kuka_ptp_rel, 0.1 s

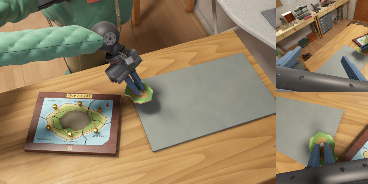R joints 126 54 -117 140 -108 61 76, 606 -142 95, 53 21 -82, 29 -96 -5, 12. L joints 91 57 -44 110 -81 71 -18, 717 247 461, 58 -67 -46, -81 -42 -40, 110. Torso joints 482. Camera 1066 -466 913, -46 32 -83, 57 82 0

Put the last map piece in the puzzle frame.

R: PTP_REL {A1 0.63, A2 4.30, A3 -0.73, A4 0.28, A5 2.13, A6 -1.69, A7 -7.52}
R: GRIP(0.0)
L: PTP_REL {A1 0.06, A2 -0.05, A3 -0.01, A4 -0.09, A5 0.01, A6 0.06, A7 -0.01}
SET_torso({t1 -0.8})
